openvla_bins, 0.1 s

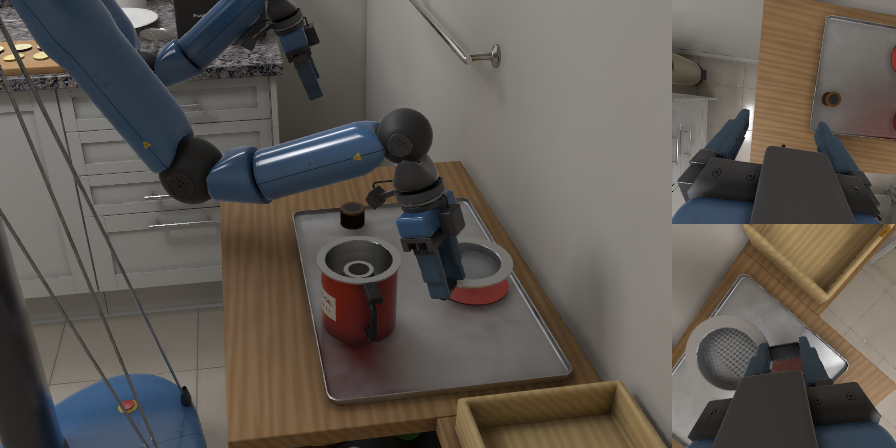R 159 82 1084, 30 89 34, -52 45 -73, 42. L -48 -289 1550, 35 79 51, 9 51 -85, 94. Base. Camera 802, -1 -86 -52

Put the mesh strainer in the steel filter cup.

113 124 130 127 98 110 89 128 128 128 128 128 128 255 128 128 128
